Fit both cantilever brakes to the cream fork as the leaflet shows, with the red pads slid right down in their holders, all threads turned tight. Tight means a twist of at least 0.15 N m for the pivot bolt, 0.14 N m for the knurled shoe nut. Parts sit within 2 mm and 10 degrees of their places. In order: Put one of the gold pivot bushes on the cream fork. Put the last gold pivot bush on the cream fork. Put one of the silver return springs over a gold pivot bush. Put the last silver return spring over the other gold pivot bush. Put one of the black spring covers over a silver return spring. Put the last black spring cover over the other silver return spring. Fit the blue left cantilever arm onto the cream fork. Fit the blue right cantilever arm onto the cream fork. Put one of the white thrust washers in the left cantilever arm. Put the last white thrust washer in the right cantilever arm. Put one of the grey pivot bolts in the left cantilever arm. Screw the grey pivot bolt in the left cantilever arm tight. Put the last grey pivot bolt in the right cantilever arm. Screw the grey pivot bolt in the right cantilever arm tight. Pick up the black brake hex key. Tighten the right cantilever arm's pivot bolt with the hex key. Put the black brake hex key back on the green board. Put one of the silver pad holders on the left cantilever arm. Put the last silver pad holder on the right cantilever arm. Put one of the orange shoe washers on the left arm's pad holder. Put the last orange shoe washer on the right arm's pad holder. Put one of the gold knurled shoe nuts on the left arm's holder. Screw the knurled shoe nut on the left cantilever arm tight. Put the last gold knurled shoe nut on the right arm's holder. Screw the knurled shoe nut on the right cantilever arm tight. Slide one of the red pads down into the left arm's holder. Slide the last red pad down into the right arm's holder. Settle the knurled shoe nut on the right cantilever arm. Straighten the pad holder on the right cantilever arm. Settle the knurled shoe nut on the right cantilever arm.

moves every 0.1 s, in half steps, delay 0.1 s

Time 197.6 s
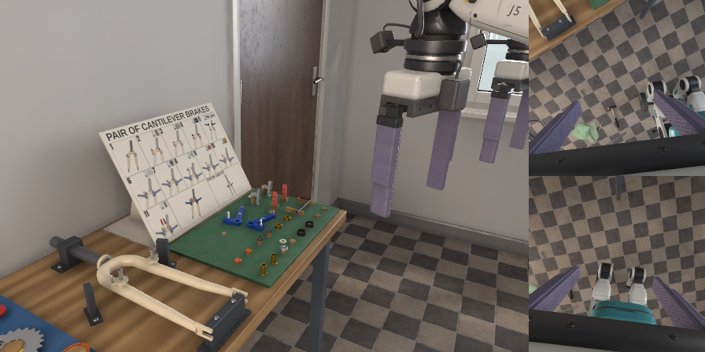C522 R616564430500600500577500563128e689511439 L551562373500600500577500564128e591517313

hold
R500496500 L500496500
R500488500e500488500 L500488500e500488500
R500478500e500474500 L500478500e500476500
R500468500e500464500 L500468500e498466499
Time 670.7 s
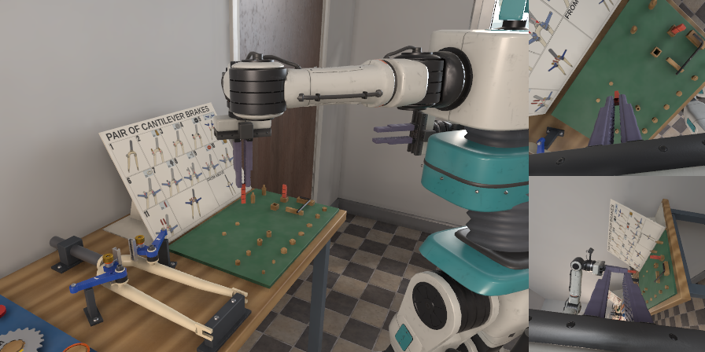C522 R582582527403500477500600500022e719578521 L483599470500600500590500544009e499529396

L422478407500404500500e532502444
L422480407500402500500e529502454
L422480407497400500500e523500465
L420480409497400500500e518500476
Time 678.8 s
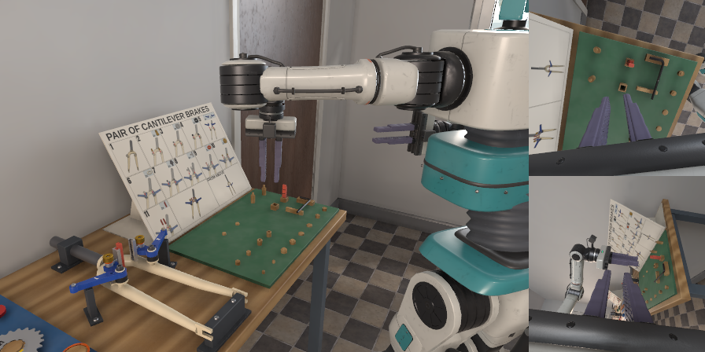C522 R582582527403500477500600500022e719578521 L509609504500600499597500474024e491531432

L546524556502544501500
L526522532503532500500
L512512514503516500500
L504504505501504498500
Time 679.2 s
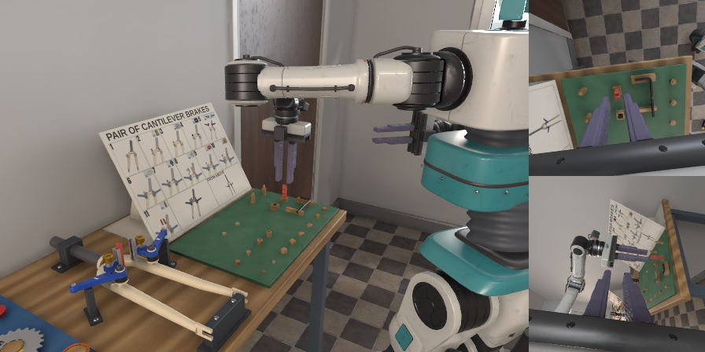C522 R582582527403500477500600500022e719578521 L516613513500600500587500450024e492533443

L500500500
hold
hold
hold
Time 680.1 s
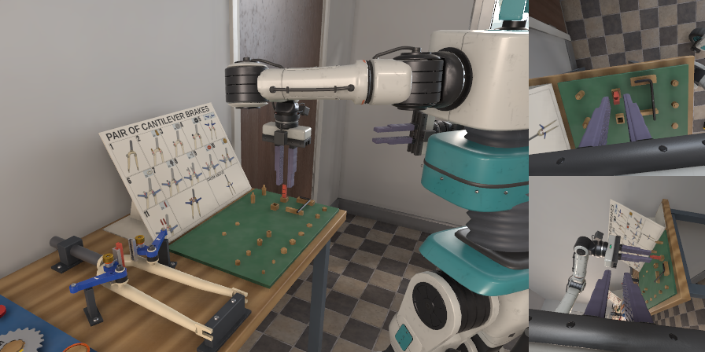C522 R582582527403500477500600500022e719578521 L516617513500600500587500450024e492534443

hold
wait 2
L500500500500500500476
hold
hold
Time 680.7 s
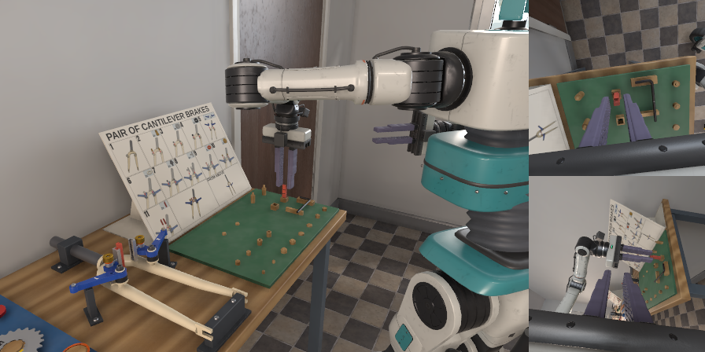C522 R582582527403500477500600500022e719578521 L516617513500600500587500450024e492534443

hold
hold
hold
L500494500
L500484500
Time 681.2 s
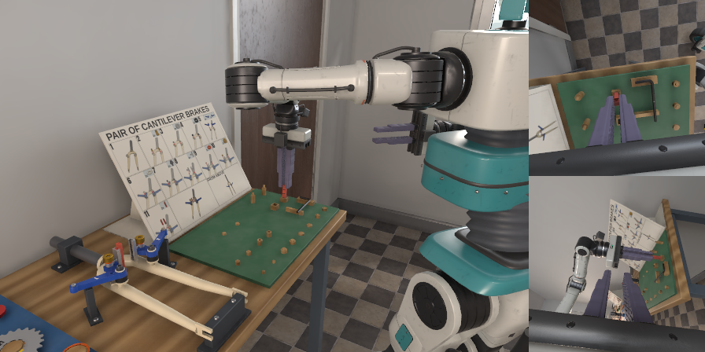C522 R582582527403500477500600500022e719578521 L516617513500600500587500450009e492534443

L498476499
L495472496
L483468480
L462464454
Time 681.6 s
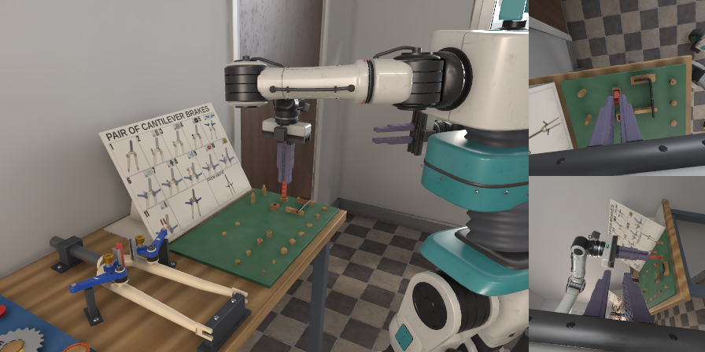C522 R582582527403500477500600500022e719578521 L516613512500600500587500450009e492533442

L443462433
L431462419
L424466411499498502500
L422470410
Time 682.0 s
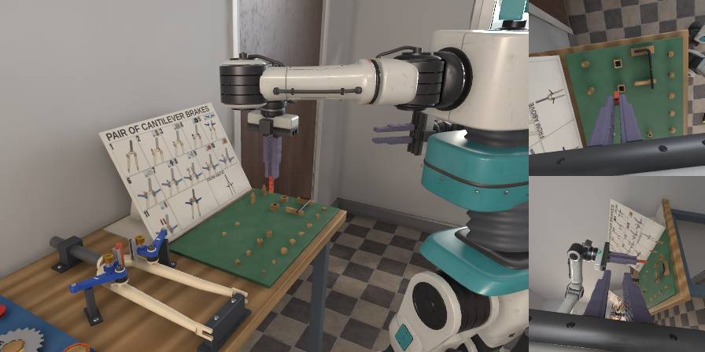C522 R582582527403500477500600500022e719578521 L502603496500600501587500450009e492530419

L422474407
L420476409
L420476409
Re500500500 L422478407e530506435
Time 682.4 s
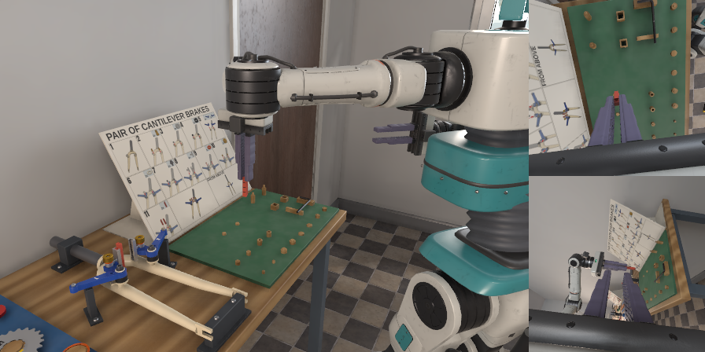C522 R582582527403500477500600500022e719578521 L487598478500600501587500451009e496529403

L422480407497498500500e529510444
L420482409
L419484408
L420484406499498502500
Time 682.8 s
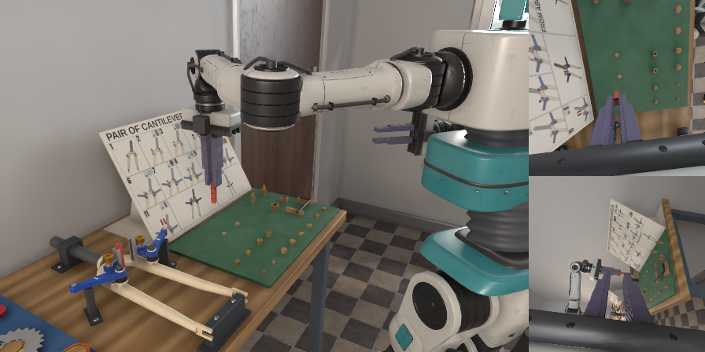C522 R582582527403500477500600500022e719578521 L469593458500600500588500452009e503530391

L420486406
L419488408e510504490
L422492410e501506498
L426498415499500502500
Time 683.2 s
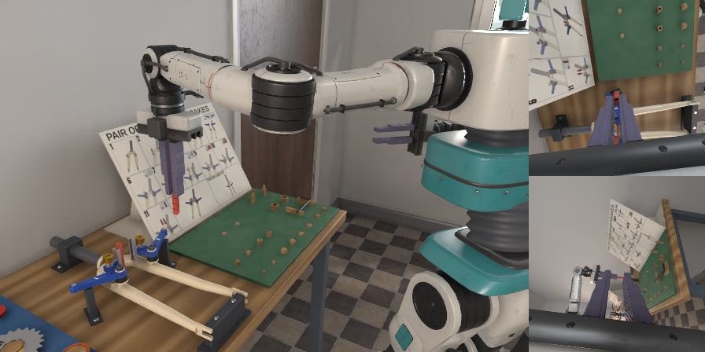C522 R582582527403500477500600500022e719578521 L451590437501600500588500453009e506530386

L438506429
L457512454
L476512475
L490506493
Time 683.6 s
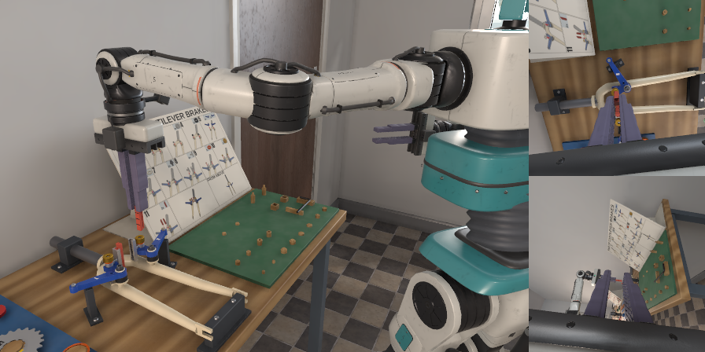C522 R582582527403500477500600500022e719578521 L438591421501600500588499453009e505530387

L497502500
hold
hold
L498500499
L498502496500502500500
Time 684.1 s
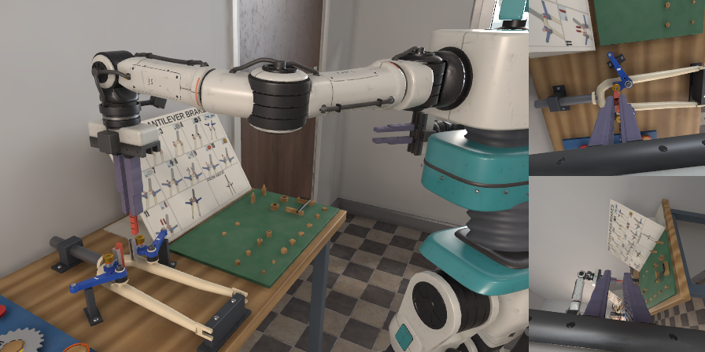C522 R582582527403500477500600500022e719578521 L437592420500600500588500453009e504530388

L495504494500506500500
L494504491500506500500
L496502492500504500500
L496502492500506500500
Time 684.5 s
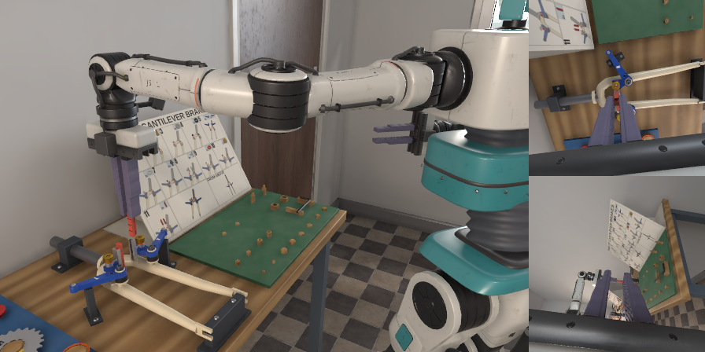C522 R582582527403500477500600500022e719578520 L436593419500600500586500450009e504530388

L495504494500506500500
L495504494500506500500
L495504494
L498504496
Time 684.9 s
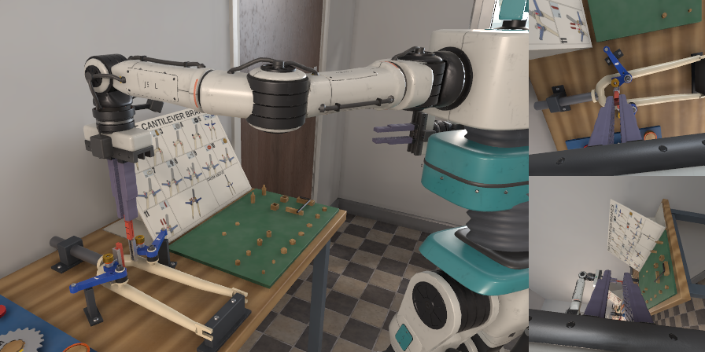C522 R582582527403500477500600500022e719578521 L435594417500600500584500446009e504530388

L500504500
L500504500
L500504500
L500504500
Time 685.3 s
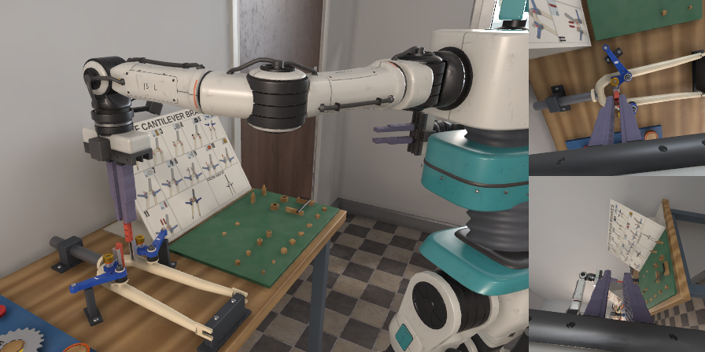C522 R582582527403500477500600500022e719578521 L434595417500600500584500446009e504530388

L500504500
L500504500
L500506500
L500510500
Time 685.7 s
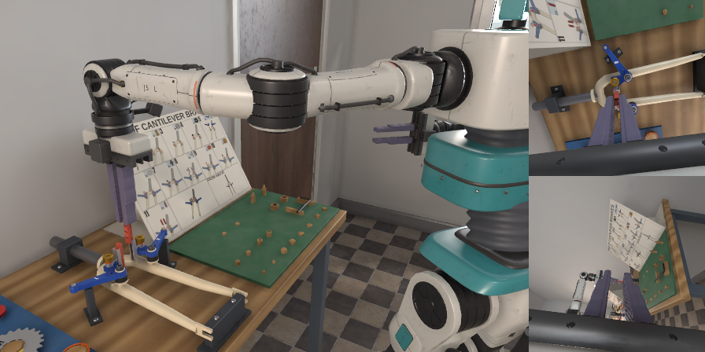C522 R582582527403500477500600500022e719578521 L434595417500600500584500446009e504530388

L500512500
L501512498
L500510500
L500510500
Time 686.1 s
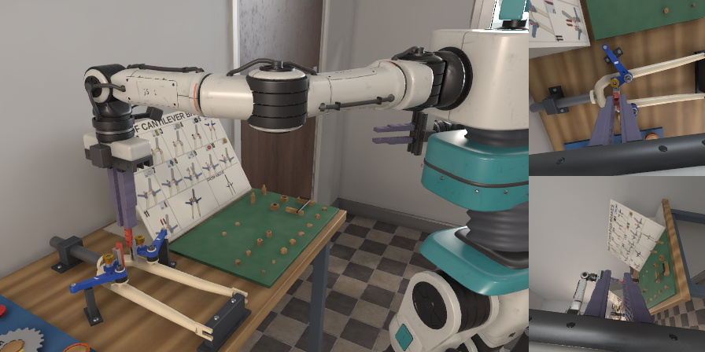C522 R582582527403500477500600500022e719578521 L435598417500600500584500446009e504530388

L500512500
L500512500
L500510500
L500510500
